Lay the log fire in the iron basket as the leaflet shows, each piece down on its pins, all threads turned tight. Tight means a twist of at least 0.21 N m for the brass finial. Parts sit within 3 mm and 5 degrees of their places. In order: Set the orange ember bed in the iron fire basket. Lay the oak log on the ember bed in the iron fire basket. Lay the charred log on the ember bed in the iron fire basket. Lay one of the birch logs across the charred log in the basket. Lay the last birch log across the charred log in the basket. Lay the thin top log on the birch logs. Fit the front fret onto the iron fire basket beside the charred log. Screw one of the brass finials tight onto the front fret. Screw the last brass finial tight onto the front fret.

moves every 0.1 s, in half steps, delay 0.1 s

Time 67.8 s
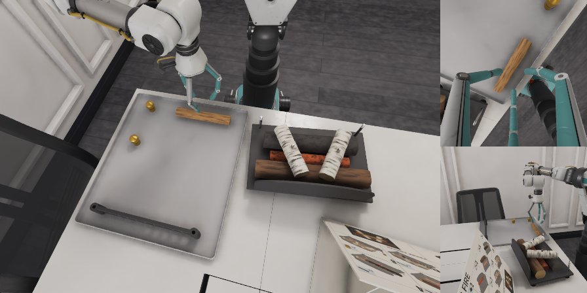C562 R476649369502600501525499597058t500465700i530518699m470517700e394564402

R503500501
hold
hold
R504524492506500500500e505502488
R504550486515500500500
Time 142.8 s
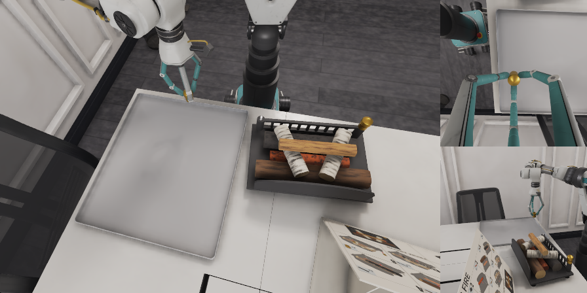C562 R470637366500600500438500422024t500482698i516510698m485510699e392560410

R579496479500386500500e548442413
R581496478500386500500
R583496478500386500500
R589498478500384500500e557480408
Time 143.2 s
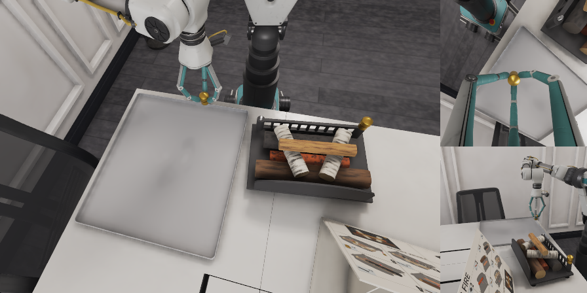C562 R482637362499600500495500400024t500482698i516510698m485510699e399551395

R597498475500384500500e568484403
R610498471500384500500e584480396
R622500468499388498500e598486393
R631502465499396498500e608494390
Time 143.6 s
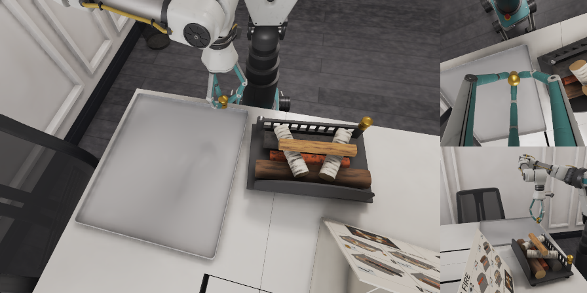C562 R497637358499600500554500416024t500482698i516510698m485510699e411548378

R633502464499410498500e615498399
R619504471499432498500e602504417
R595504476499456498500e582502440
R565508486500476500500e554510460
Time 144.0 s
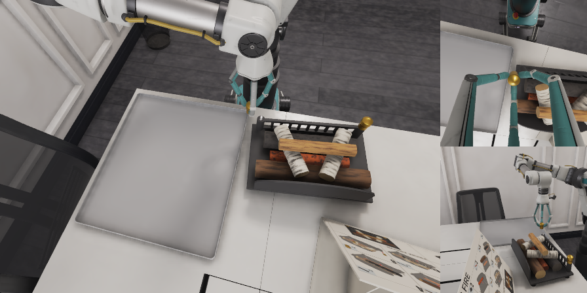C562 R516638352500600500586500449024t500482698i516510698m485510699e428546361

R539510492e534508476
R520510498
R510504499
R505502503499500498500
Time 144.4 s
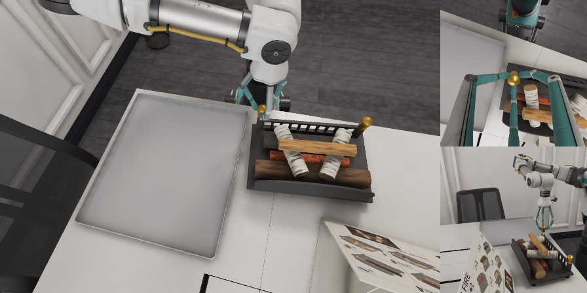C562 R522639350500600500589501455024t500482698i516510698m485510699e436547356

hold
hold
hold
hold
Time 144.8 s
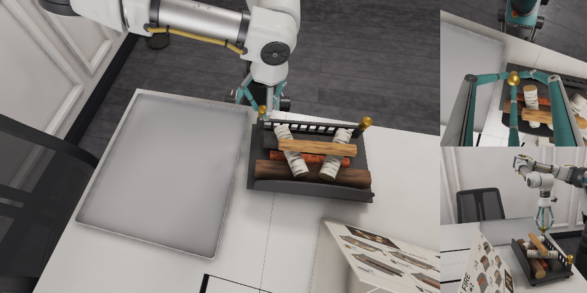C562 R522640350500600500589500455024t500482698i516510698m485510699e436547356

R503502501
R500506500
R500508500
R501508502
R503508501
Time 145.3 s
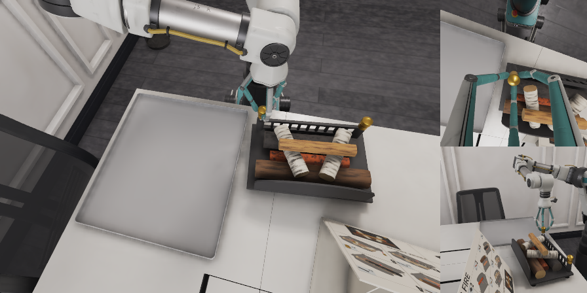C562 R522641350500600500589500455024t500482698i516510698m485510699e436548356

R503508503
Ri485490494
hold
hold
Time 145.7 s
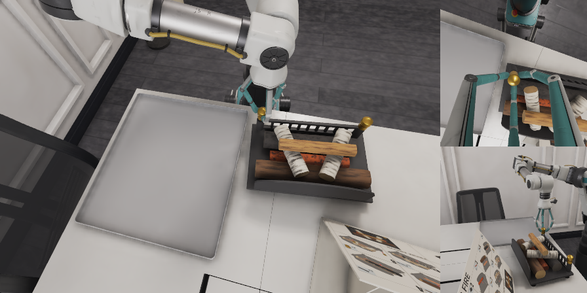C562 R522642350500600500589500455024t500482698i516509698m485509699e436549355

hold
R503498501
hold
R501500502
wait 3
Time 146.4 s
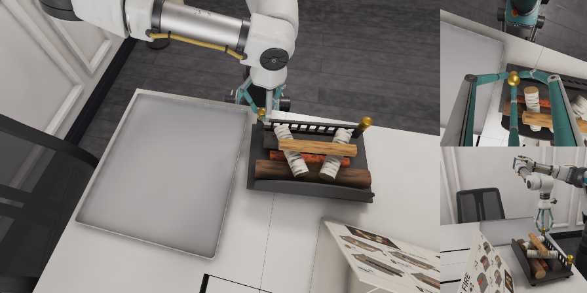C562 R522643350500600500589500455024t500482698i517509698m485510699e436549355

Ri484491494m514490495
R503496501
hold
Rt500510497i485492495m514491495
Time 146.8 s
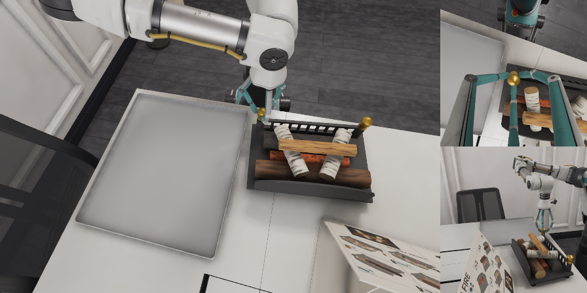C562 R522643350500600500589500455024t500482698i516509698m484509699e436549355

R503500503t500509498i487493496m512492496
R503504503t500508498i489493496m511493496
R503508503t500507498i490493496m511494496
R503508503500506500500m510495497
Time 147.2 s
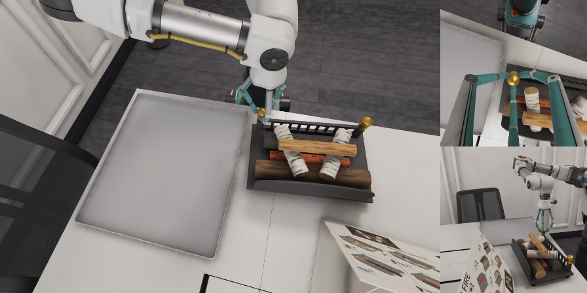C562 R522643350500600500589500455024t500482699i516509699m484509699e436549355

R503504501500542500500t500507498i491494497
R503502503501586502500i491495497e503490501
R503502503501620502500t500506498
R503500503500638500500
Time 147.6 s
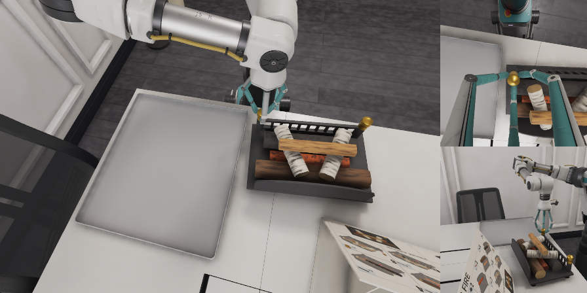C562 R522644350500600500576500435024t500482699i516509698m484510699e437549355

R503500503500644500500i491496497m509494497e501486504
R501500504500646500500
R503500503500648500500e501482504
R503500503500648500500m508494497
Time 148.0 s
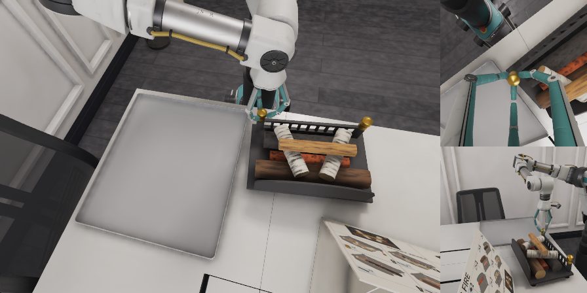C562 R522644350500600500511500401024t500482698i516509698m484510699e438546355

R503500501500648500500e501482504
R503500501500648500500
R503500503500648500500
R503500503500648500500e506476506
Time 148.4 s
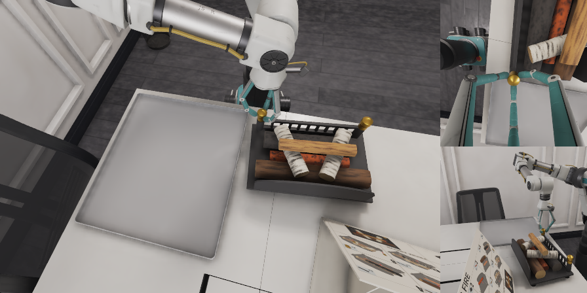C562 R522644350500600500437500422024t500482698i516509698m484509699e439543356

R503500501500648500500
R503500501500648500500
R503500501500646500500e507472508
R501500502500646500500
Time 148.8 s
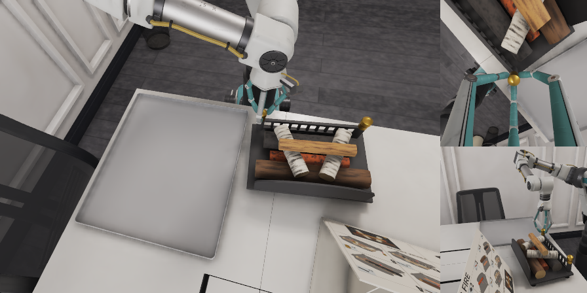C562 R522644350500600500401500490024t500482698i517510698m484510699e440539356

R503500501500646500500
R503500501500648500500
R503500501500648500500e511468509
R501500502500648500500
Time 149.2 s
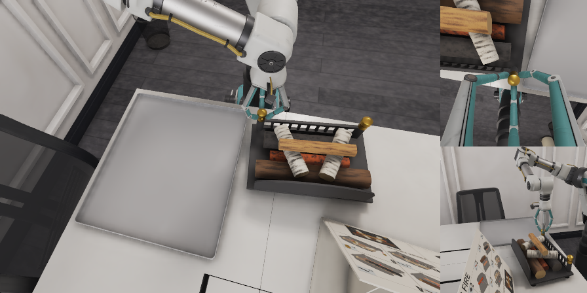C562 R522644350501600500428500570024t500482698i517509698m485509699e442534357

R503498501501646502500
R501500502501646502500
R503498501501646502500
R501500502500648500500e521464512
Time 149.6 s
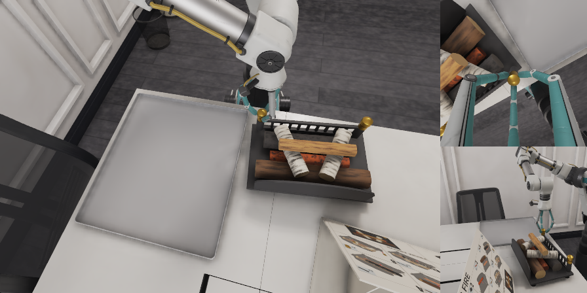C562 R522644350500600500498500600024t500481698i516509698m484509699e445529359

R501498502498648501500
R501498502500648500500
R501500502500646500500e508486506
R503498501500646500500
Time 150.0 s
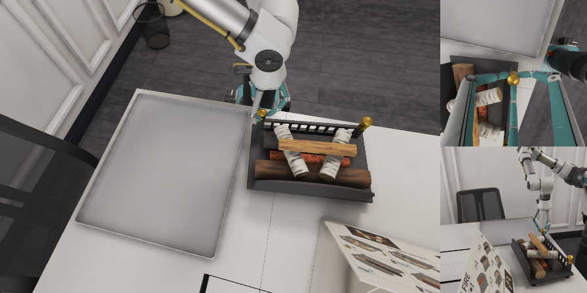C562 R522644350500600500562500578024t500481698i516509698m484509699e448523360

R501500502500646500500
R501498502500640500500
R501498504500604500500
R503498503500562500500
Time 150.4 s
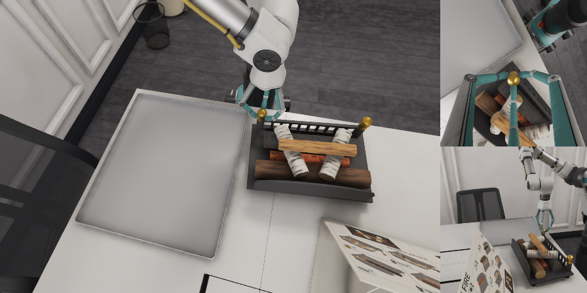C562 R522644350500600500600500508024t500481698i516509698m484509699e451519362

hold
hold
hold
hold
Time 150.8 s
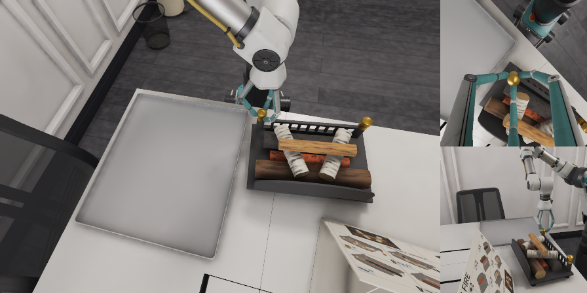C562 R522644350500600500600500496024t500481698i516509698m484509699e452518362

R501500502500496500500t500504499i494496498m507496498
R501500502500486500500t500501500i498499500m502499500
R501500502500450500500t500499500i501500500m499500500
R503500501500410500500t500499500i501501500m499501500
R503500501501378502500
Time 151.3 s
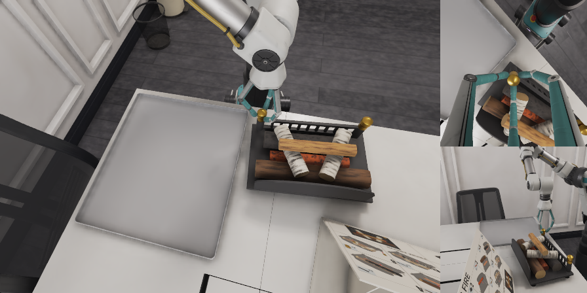C562 R522644350500600500600500503027t500480699i517510699m483509699e451519362

R503498501500362500500
R503498501500356500500e471542488
R503498501500354500500
R503498501498354501500
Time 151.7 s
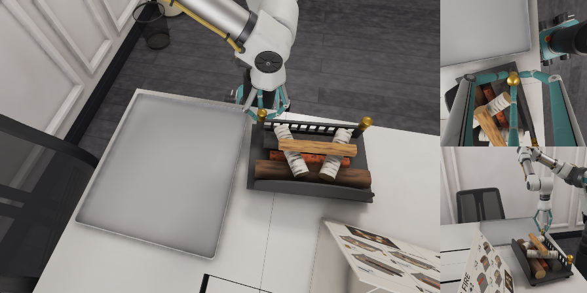C562 R522644350500600500576499565028t500479699i517510698m482510699e447525360

R503498501498354501500
R501498502498354501500e479538492
R503498501500354500500i500499500
R503498501500354500500
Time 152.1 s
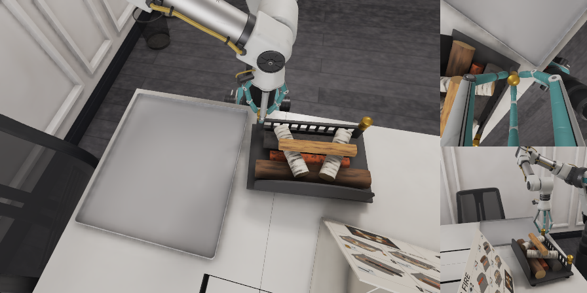C562 R522644350500600500508500600028t500479699i518511698m482510699e444531358

R503498501500354500500e479536494
R503498501500354500500
R501498504500352500500e484528497
R503498503500352500500
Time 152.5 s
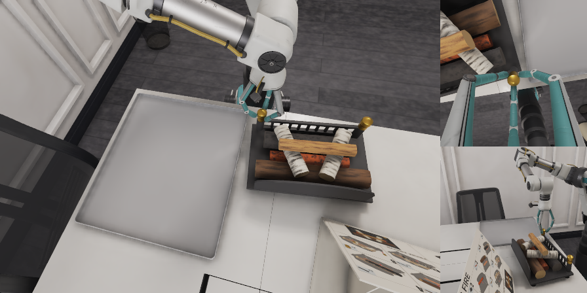C562 R522644350500600500436500577028t500479699i518510699m482510699e441536357

R501498502500352500500
R503500501500354500500e484526497
R503500501500354500500
R503498501500354500500
